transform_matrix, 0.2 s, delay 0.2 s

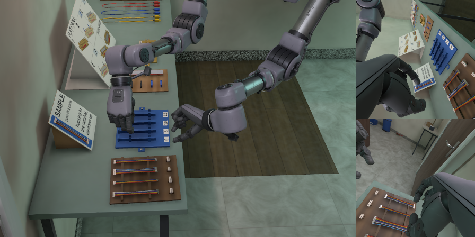R 661 -122 207, -11 9 -99, 86 51 -5, 13, tips 16 27 109, 23 65 110, 5 44 75, -11 40 66, -27 37 60. L 610 13 217, 50 -55 -67, 65 74 -13, 19, tips 15 -23 124, 23 -70 125, 5 -44 74, -11 -40 66, -27 -38 60. Base. Camera 1487 661 1146, -63 -46 -62, -59 81 1
right matrix: -0.497 0.861 -0.108 0.661 0.858 0.506 0.089 -0.122 0.132 -0.048 -0.990 0.207; gripper: 0.013; thumb: 0.016 0.027 0.109; index: 0.023 0.065 0.110; middle: 0.005 0.044 0.075; ring: -0.011 0.040 0.066; little: -0.027 0.037 0.060
left matrix: -0.571 0.654 0.495 0.610 0.375 0.745 -0.551 0.013 -0.730 -0.129 -0.671 0.217; gripper: 0.019; thumb: 0.015 -0.023 0.124; index: 0.023 -0.070 0.125; middle: 0.005 -0.044 0.074; ring: -0.011 -0.040 0.066; little: -0.027 -0.038 0.060
base: 0.000 0.000 0.000

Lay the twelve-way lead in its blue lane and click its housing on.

right matrix: -0.497 0.861 -0.108 0.661 0.858 0.506 0.089 -0.122 0.132 -0.048 -0.990 0.168; gripper: 0.012; index: 0.022 0.065 0.110; ring: -0.011 0.040 0.067
left matrix: -0.571 0.654 0.496 0.610 0.375 0.745 -0.551 0.013 -0.730 -0.129 -0.671 0.177; gripper: 0.018; index: 0.022 -0.069 0.125; ring: -0.011 -0.040 0.067; little: -0.027 -0.037 0.060
